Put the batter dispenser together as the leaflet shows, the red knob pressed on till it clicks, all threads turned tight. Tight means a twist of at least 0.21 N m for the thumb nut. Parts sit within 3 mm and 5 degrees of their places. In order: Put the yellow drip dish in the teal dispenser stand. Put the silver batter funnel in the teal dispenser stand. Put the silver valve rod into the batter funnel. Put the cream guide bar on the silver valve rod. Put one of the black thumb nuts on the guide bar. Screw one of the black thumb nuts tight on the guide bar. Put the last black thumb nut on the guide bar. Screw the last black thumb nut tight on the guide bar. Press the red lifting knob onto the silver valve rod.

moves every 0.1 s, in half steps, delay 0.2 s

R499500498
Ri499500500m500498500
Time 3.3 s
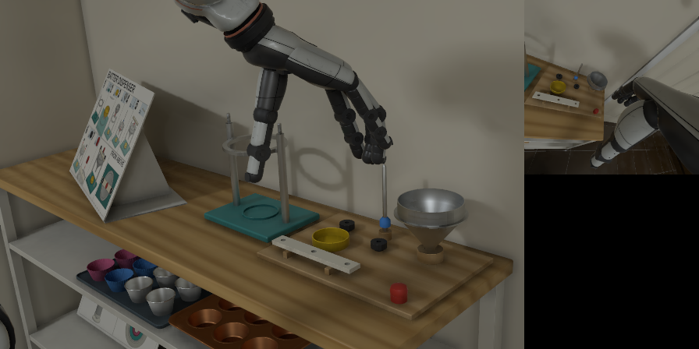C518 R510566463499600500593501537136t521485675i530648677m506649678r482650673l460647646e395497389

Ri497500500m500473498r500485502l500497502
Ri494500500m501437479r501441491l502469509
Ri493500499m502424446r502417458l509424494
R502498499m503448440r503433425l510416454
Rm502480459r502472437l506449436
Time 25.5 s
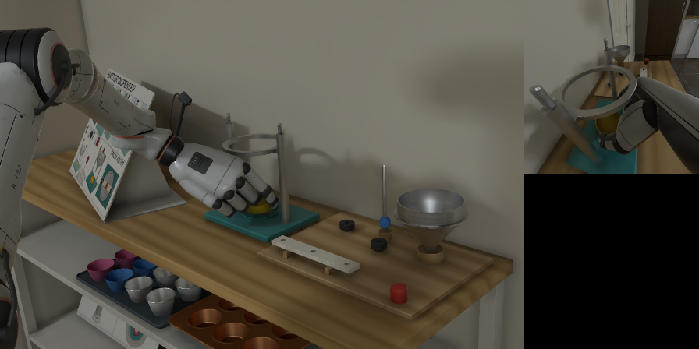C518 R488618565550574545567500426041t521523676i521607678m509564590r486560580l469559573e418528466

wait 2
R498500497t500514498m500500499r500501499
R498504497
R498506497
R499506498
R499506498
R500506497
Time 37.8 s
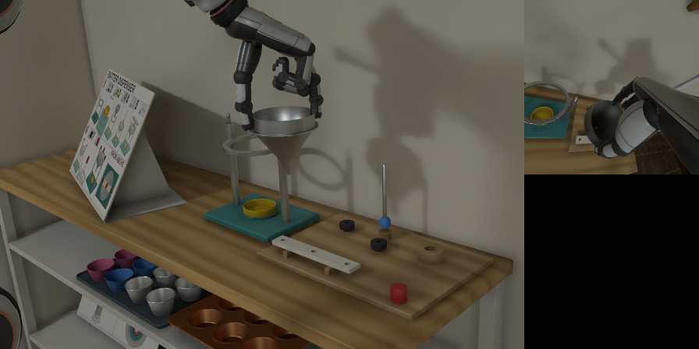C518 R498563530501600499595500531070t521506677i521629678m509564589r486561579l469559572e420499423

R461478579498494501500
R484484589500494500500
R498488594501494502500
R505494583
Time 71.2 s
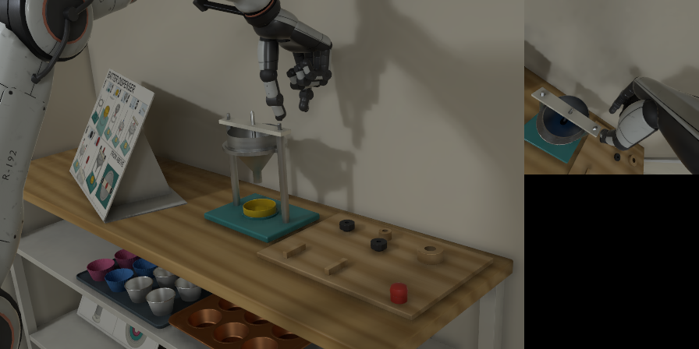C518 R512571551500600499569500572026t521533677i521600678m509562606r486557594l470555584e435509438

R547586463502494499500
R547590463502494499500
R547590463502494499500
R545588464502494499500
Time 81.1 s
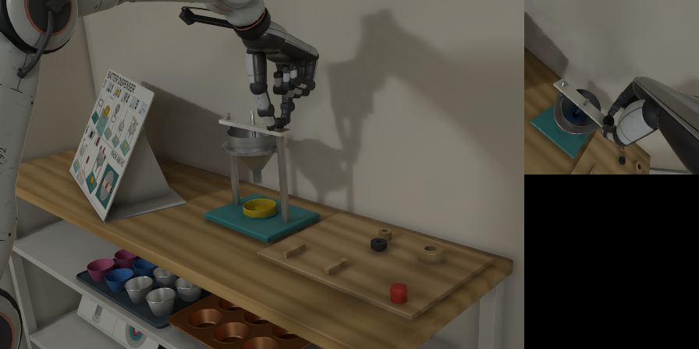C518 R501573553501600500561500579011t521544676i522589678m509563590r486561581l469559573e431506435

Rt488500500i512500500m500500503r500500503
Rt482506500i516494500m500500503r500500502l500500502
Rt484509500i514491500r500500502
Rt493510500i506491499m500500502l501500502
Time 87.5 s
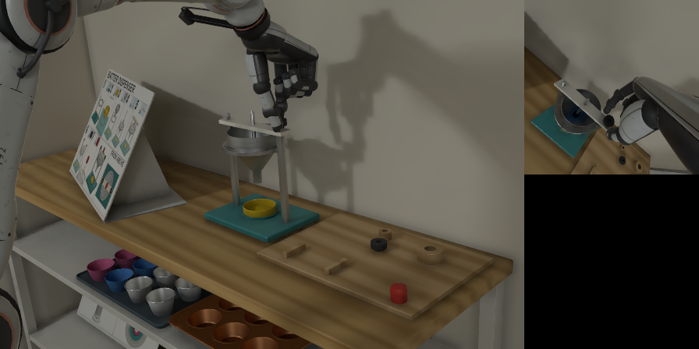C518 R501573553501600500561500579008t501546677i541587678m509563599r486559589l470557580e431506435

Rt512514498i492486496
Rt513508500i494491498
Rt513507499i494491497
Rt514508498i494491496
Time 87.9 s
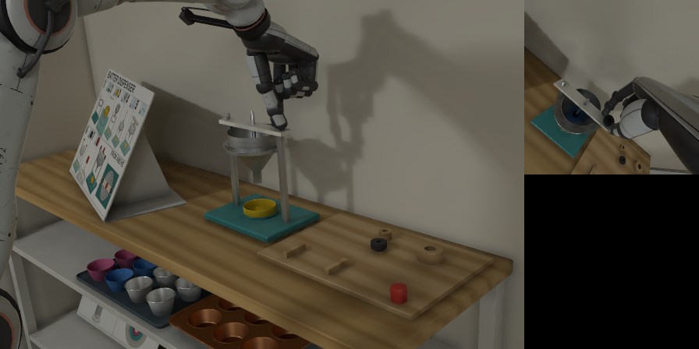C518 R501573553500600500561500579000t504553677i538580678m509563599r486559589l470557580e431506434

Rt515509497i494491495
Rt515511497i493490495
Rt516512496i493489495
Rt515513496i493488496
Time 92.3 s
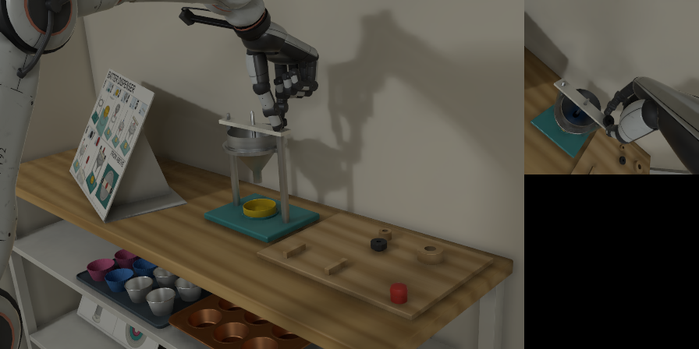C518 R501573553501600500561500579008t513545677i530587678m509563599r486559589l470557580e431506434

Rt503499500i496501500
R496496498t500496500i498504500
Rt500494500i500505500
Rt497496500i502504500
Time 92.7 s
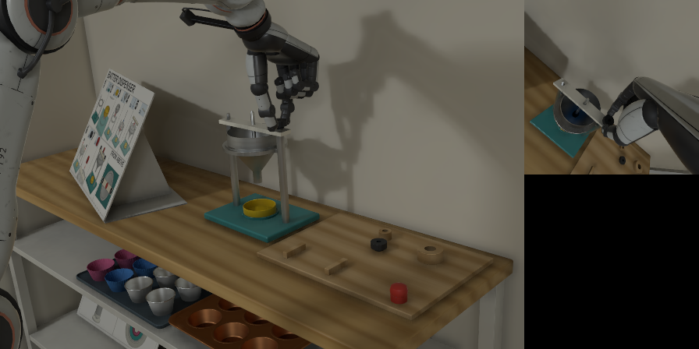C518 R501573553501600500561500579012t521543677i522590678m509563599r486559589l470557580e431506434

Rt491499500i509501500
Rt484505500i515496500
Rt483509500i516491500
Rt489510500i510491500
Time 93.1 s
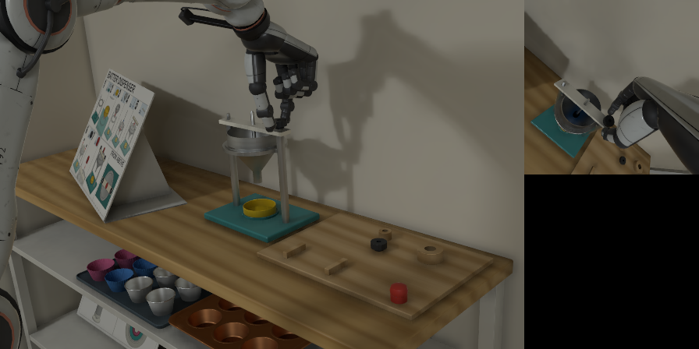C518 R501573553501600500561500579018t514539677i529593678m509563599r486559589l470557580e431506435

Rt500511500i501489499
Rt509514499i494486497
Rt512515498i492485496
Rt513508499i494492497
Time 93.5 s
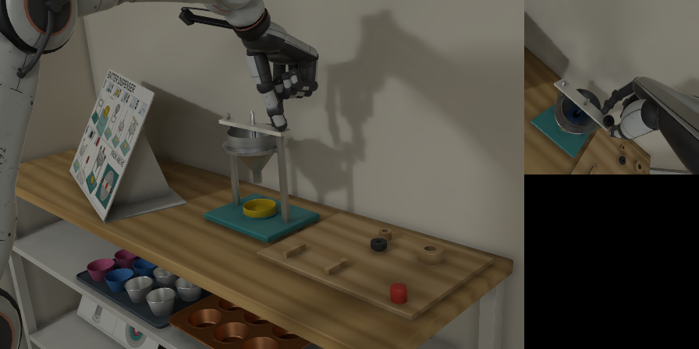C518 R501573553501600500561500579000t502551677i540580678m509563599r486559589l470557580e431506435

hold
Rt514508498i494492496
Rt514509497i494491495
Rt514510496i492491495
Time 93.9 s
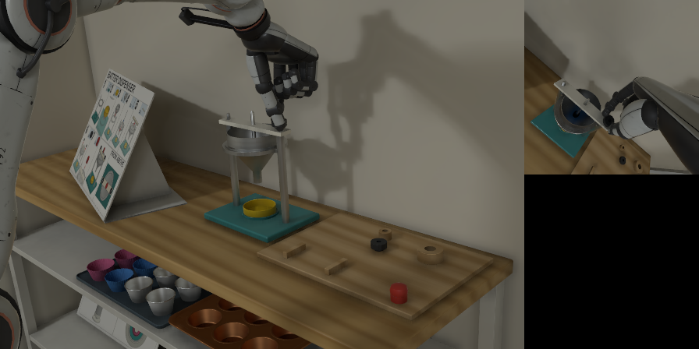C518 R501573553501600500561500579001t506550677i537581678m509563599r486559589l470557580e431506434

Rt514512496i492490495
Rt514513496i493488496
Rt513514496i496487496
Ri498486496
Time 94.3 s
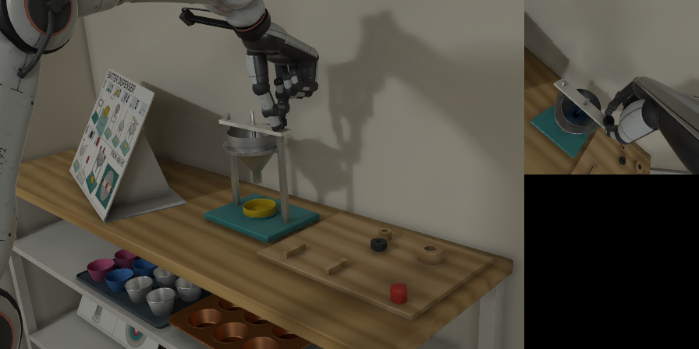C518 R501573553501600500561500579008t514546677i528587678m509563599r486559589l470557580e431506435

Rt503497500i498502500
Rt501494500i499505500
Rt499495500i500505500
Rt493497500i505503500
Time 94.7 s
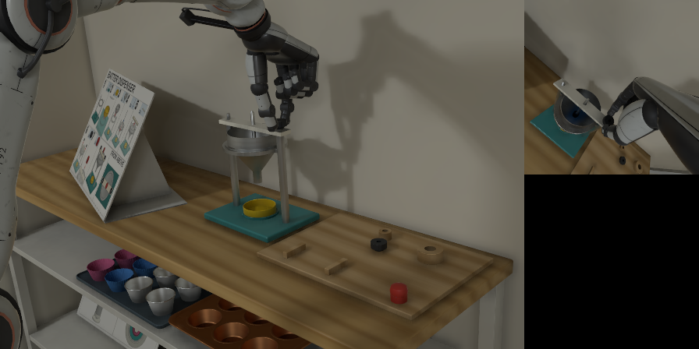C518 R501573553501600500561499579012t521543677i523590678m509563599r486559589l470557580e431506434

Rt486503500i513498500
Rt483508500i517493500
Rt486510500i514491500
Rt495510499i504490499
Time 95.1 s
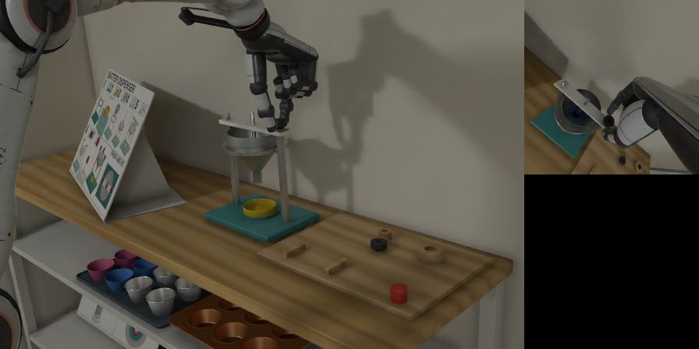C518 R501573553501600500561500579016t510541677i533592679m509563599r486559589l470557580e431506435

Rt506513498i496487497
Rt512515498i492485496
Rt514508500i494490497
Ri494491497
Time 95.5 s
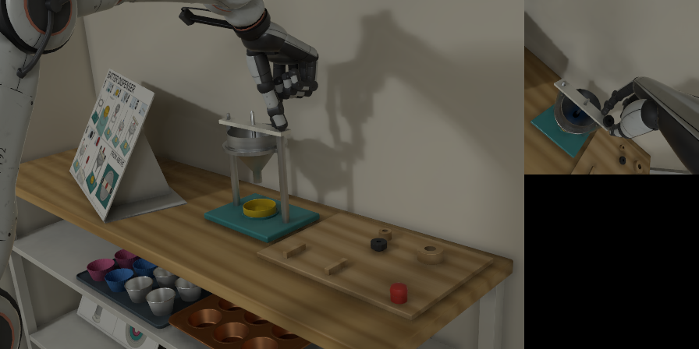C518 R501573553500600500561500579000t503552676i540580678m509563599r486559589l470557580e431506435

Rt514508499i494491496
Rt514509498i493491496
Rt515510497i493490495
Rt515511496i492489495
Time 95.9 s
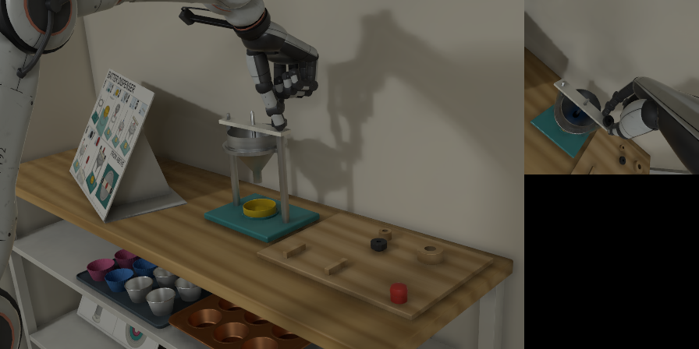C518 R501573553501600500561500579002t506549677i536583678m509563599r486559589l470557580e431506435

Rt515513495i493488495
Rt514515495i494487495
Ri496486495
Rt502498500i496502500
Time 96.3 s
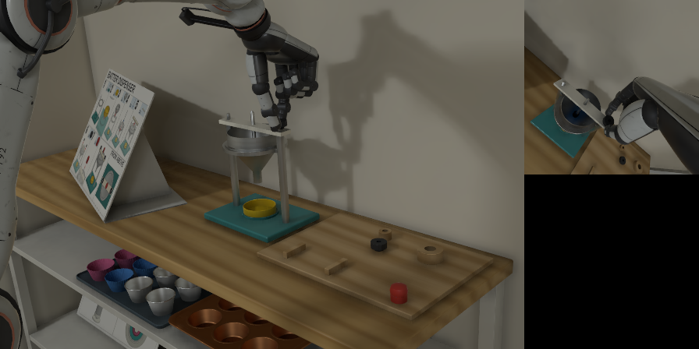C518 R501573553501600500561500579009t517545677i527588678m509563599r486559589l470557580e431506434

Rt500495500i499504500
Rt499494500i500505500
Rt496496500i504504500
Rt489500500i510500500
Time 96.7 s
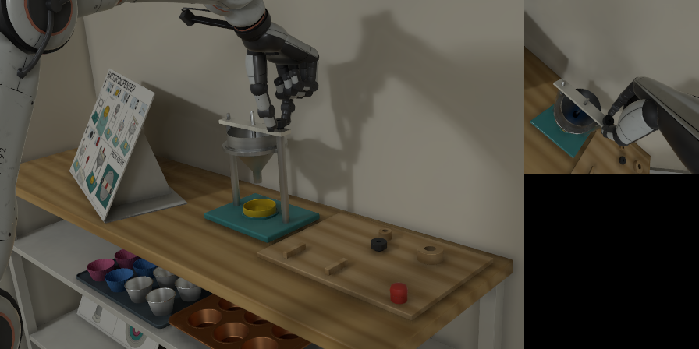C518 R501573553501600500561500579013t521542677i522591678m509563599r486559589l470557580e431506434

Rt483506500i516495500
Rt483510500i515491500
Rt491510500i508491500
Rt502512499i499489498
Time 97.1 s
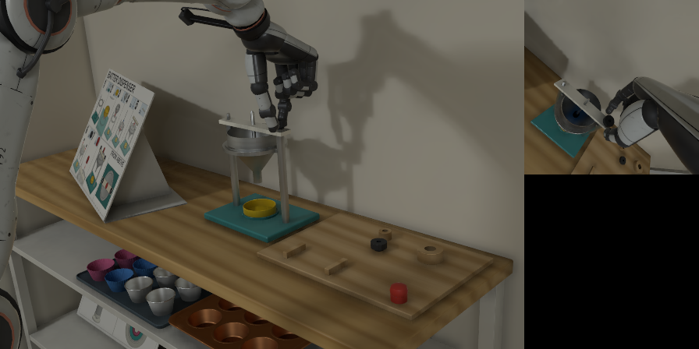C518 R501573553501600500561500579013t506542677i537590678m509563599r486559589l470557580e431506435

Rt511514498i493486496
Rt513514498i493486496
Rt513508499i495491497
Rt513507499i495492497
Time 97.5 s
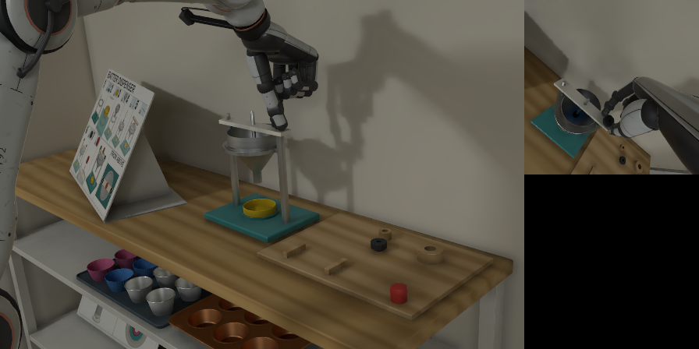C518 R501573553500600500561500579000t503553677i538580677m509563599r486559589l470557580e431506435

Rt514508498i494492496
Rt514509498i493491496
Rt515510497i493491496
Rt515511496i492490495
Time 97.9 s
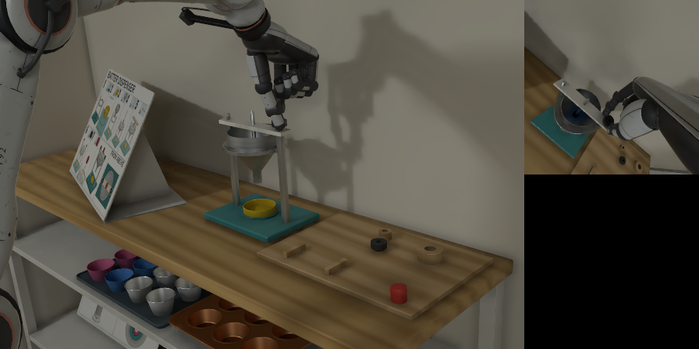C518 R501573553501600500561500579002t507549677i535583678m509563599r486559589l470557580e431506434

Rt514513495i493488495
Rt513515495i495487495
Ri498486496
Rt503497500i498503500
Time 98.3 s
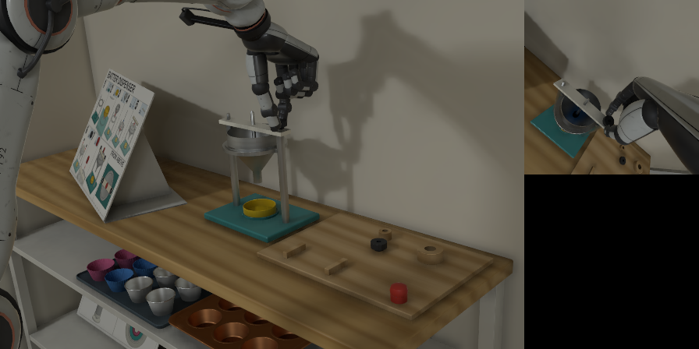C518 R501573553501600500561500579009t517545677i525588678m509563599r486559589l470557580e431506434

Rt501494500i499506500
Rt499495500i502505500
Rt492498500i507502500
Rt485504500i514497500
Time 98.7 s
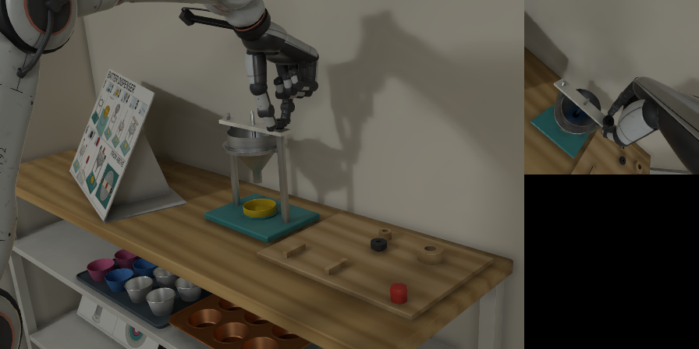C518 R501573553501600500561500579016t521540677i522592678m509563599r486559589l470557580e431506434

Rt482508500i516492500
Rt488510500i512490500
Rt498511500i503490499
Rt508513499i495487497
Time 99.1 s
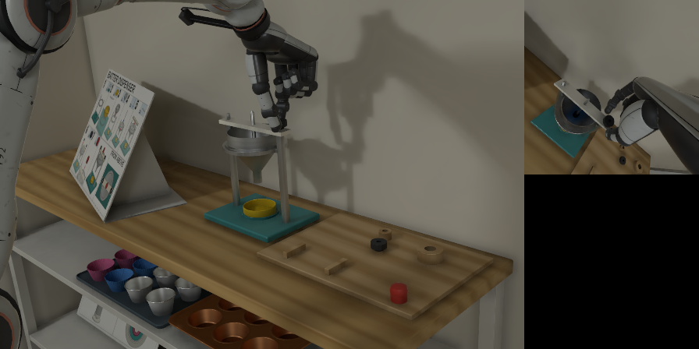C518 R501573553501600500561500579010t503544677i539588678m509563599r486559589l470557580e431506435

Rt512514498i492485496
Rt513509499i494490497
Rt513508499i494491497
Rt514508499i494491496
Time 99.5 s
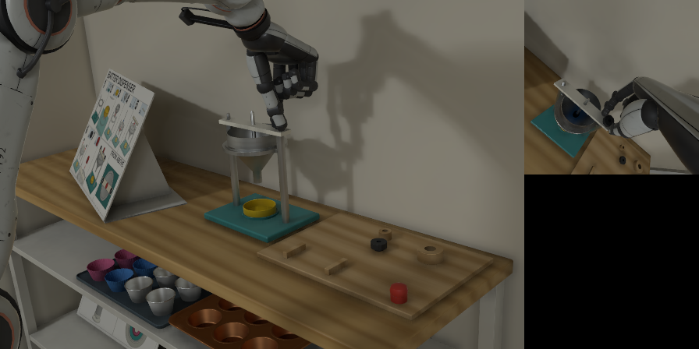C518 R501573553500600500561500579000t504552677i539580678m509563599r486559589l470557580e431506435

Rt514509498i493491496
Rt515511497i493490495
Rt515512496i492489495
Rt515514495i493488495
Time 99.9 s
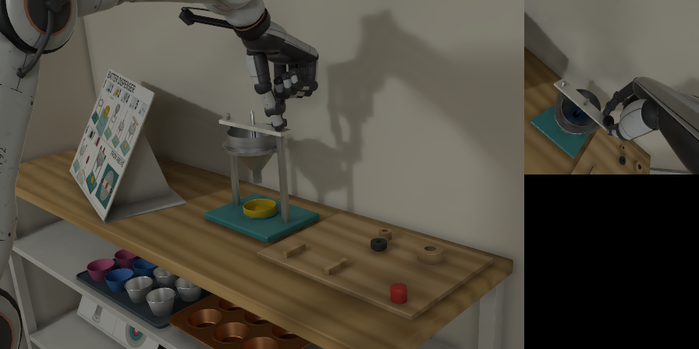C518 R501573553501600500561500579005t508547677i534584679m509563599r486559589l470557580e431506435

R498498497i494487495
Rt510516495
Rt501498500i497502500
Rt499495500i499505500
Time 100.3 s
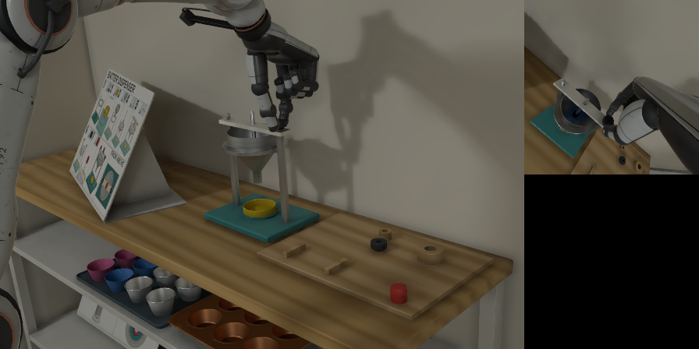C518 R501573553501600500561500579010t520545677i523588678m509563599r486559589l470557580e431506434

Rt499494500i500505500
Rt495496500i505503500
Rt488501499i512499500
Rt482507500i516494500
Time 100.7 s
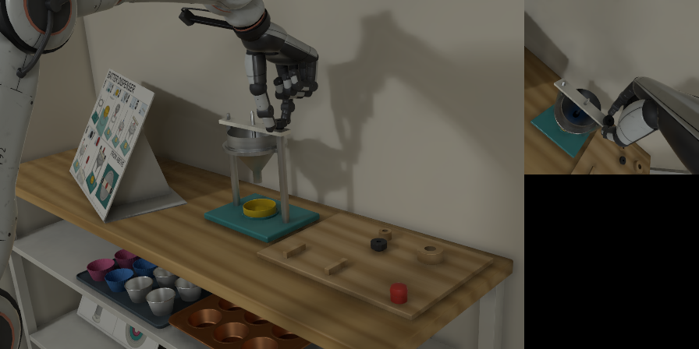C518 R501573553501600500561500579017t520539677i523593678m509563599r486559589l470557580e431506434

Rt484510500i514491500
Rt493510500i506491500
Rt505512499i498488498
Rt512515498i493485496
